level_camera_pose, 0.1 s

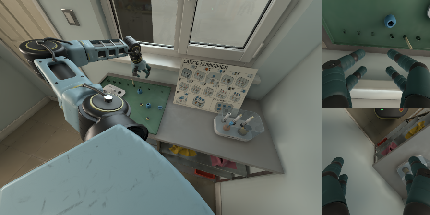R 423 269 -12, 0 100 0, -59 0 81, 112, tips 19 -66 131, 19 66 131, -19 66 131, -19 -66 131. L -122 430 619, 8 93 36, -98 1 20, 38, tips 19 27 131, 19 -27 131, -19 -27 131, -19 27 131. Base. Head 54 52. Camera 604, 0 79 61, 100 0 0
R606567247500600500441500581112t500500500i500500500m500500500r500500500 L469608405508593536402501520038t500500500i500500500m500500500r500500500 B500500500 E500500

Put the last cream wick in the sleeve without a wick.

L454609413503593538400500509039i500499500r500499500
